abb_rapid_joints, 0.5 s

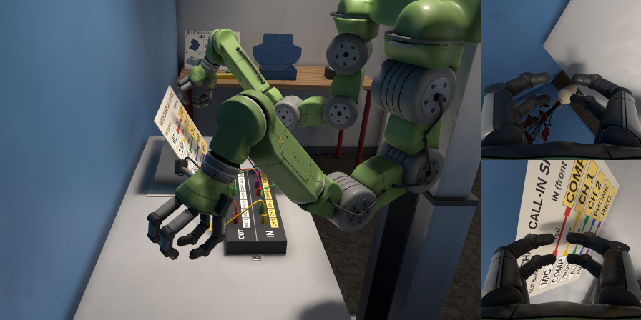R joints 27 -1 66 73 52 -136 -171, 551 -431 259, 46 -21 -87, -87 -31 -38, 15, tips 18 -16 130, 18 16 131, -18 16 130, -18 -16 131. L joints 23 -13 72 80 52 -139 70, 521 385 252, 45 21 -87, -65 -59 -48, 30, tips 18 23 130, 18 -23 130, -18 -23 131, -18 23 131. Torso joints 702. Base. Camera 452 921 678, -6 -90 -43, -100 5 3
T_ROB_R: MoveAbsJ [27.1,-1.3,65.6,72.7,52.3,-136.0,-171.1], vmax, fine, tool0;
T_ROB_R: g_MoveTo 15.4;
T_ROB_R: Set_thumb [18.0,-15.9,130.2];
T_ROB_R: Set_index [18.4,15.6,130.6];
T_ROB_R: Set_middle [-18.4,16.0,130.4];
T_ROB_R: Set_ring [-18.4,-15.8,130.5];
T_ROB_L: MoveAbsJ [22.6,-13.4,71.7,80.2,52.5,-139.4,70.5], vmax, fine, tool0;
T_ROB_L: g_MoveTo 29.9;
T_ROB_L: Set_thumb [18.1,22.7,130.4];
T_ROB_L: Set_index [18.4,-23.2,130.5];
T_ROB_L: Set_middle [-18.4,-23.0,130.7];
T_ROB_L: Set_ring [-18.4,22.8,130.8];
Set_torso [702.0];
Set_base [0.0,0.0,0.0];

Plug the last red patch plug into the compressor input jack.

Stop;
